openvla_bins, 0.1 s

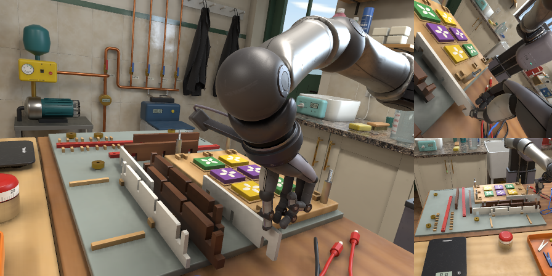R 94 110 379, -12 96 25, 81 -5 58, 9, tips 13 25 106, 17 47 105, 4 47 105, -9 34 56. Base. Camera 261, 12 -96 -25

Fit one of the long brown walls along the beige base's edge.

128 127 128 128 128 128 58 128 129 128 129 128 128 128 128 128 128 128 128 128 128 128
